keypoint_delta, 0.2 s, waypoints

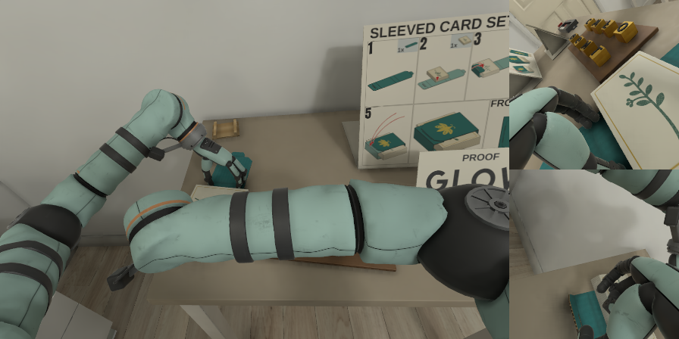R -169 405 237, 1 100 3, -40 -3 92, 26, tips 10 13 90, 13 67 91, 5 36 62. L -114 427 392, 0 99 -11, -98 2 19, 54, tips 14 -6 105, 18 -73 105, 4 -73 105. Base. Head 22 30. Camera 440, -7 70 71, 99 10 0

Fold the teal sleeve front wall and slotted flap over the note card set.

R524497464516498498515499507t502499500i500500500m500500501 L499510500503500496494500499t503500500i500500500m500501501 B500500500
